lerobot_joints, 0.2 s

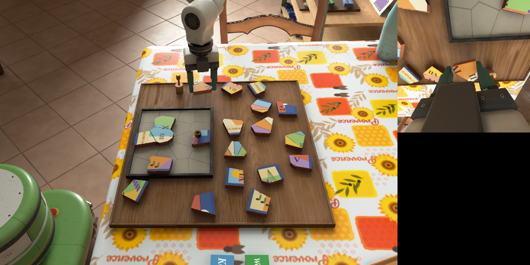R joints -74 83 124 97 -77 -57 53, 684 188 58, 0 0 -100, -99 -14 0, 57. Torso joints 492. Base. Camera 730 -780 759, -5 74 -68, 100 3 -4
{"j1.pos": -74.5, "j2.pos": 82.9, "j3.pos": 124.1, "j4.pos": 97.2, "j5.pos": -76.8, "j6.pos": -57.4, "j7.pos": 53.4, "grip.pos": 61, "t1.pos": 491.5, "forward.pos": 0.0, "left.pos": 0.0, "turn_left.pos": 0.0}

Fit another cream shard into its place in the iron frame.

{"j1.pos": -72.1, "j2.pos": 83.5, "j3.pos": 124.3, "j4.pos": 104.9, "j5.pos": -72.9, "j6.pos": -59.1, "j7.pos": 46.7, "grip.pos": 50, "t1.pos": 491.0, "forward.pos": 0.0, "left.pos": 0.0, "turn_left.pos": 0.0}
